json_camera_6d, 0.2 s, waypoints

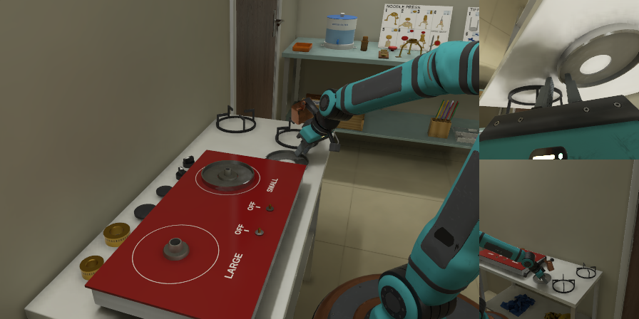R 203 -27 1256, -33 57 75, -77 30 -56, 23. Camera 593, 0 -88 -47
{"arm": {"position": [0.203, -0.027, 1.256], "rotation": [0.547, 0.766, -0.338, -0.769, 0.301, -0.564], "gripper": 0.023}}

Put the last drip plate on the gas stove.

{"arm": {"position": [0.203, -0.024, 1.258], "rotation": [0.547, 0.766, -0.339, -0.770, 0.300, -0.564], "gripper": 0.023}}
